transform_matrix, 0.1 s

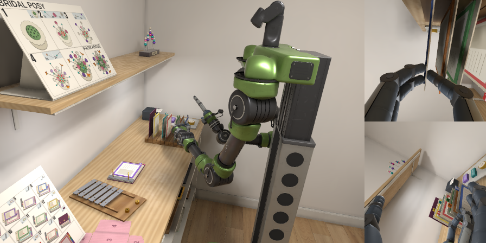R 318 -353 292, 59 -79 17, -35 -43 -83, 126, tips 0 -81 142, 12 79 144, -12 79 143. L 411 -410 149, -8 -99 -9, 100 -8 2, 0, tips 0 8 145, 12 -7 146, -12 -7 146. Base. Camera 155 1095 760, 17 -92 -36, -98 -20 6
right matrix: -0.730 -0.347 0.589 0.318 -0.432 -0.433 -0.791 -0.353 0.530 -0.832 0.166 0.292; gripper: 0.126; thumb: 0.000 -0.081 0.142; index: 0.012 0.079 0.144; middle: -0.012 0.079 0.143
left matrix: 0.031 0.996 -0.082 0.411 0.084 -0.085 -0.993 -0.410 -0.996 0.024 -0.086 0.149; gripper: 0.000; thumb: 0.000 0.008 0.145; index: 0.012 -0.007 0.146; middle: -0.012 -0.007 0.146
base: 0.000 0.000 0.000

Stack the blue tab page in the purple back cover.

right matrix: -0.730 -0.347 0.589 0.318 -0.432 -0.434 -0.791 -0.353 0.530 -0.832 0.166 0.292; index: 0.012 0.080 0.143; middle: -0.012 0.080 0.143
left matrix: 0.031 0.996 -0.082 0.412 0.083 -0.084 -0.993 -0.408 -0.996 0.024 -0.086 0.157; thumb: 0.000 -0.016 0.130; index: 0.012 0.011 0.136; middle: -0.012 0.012 0.136
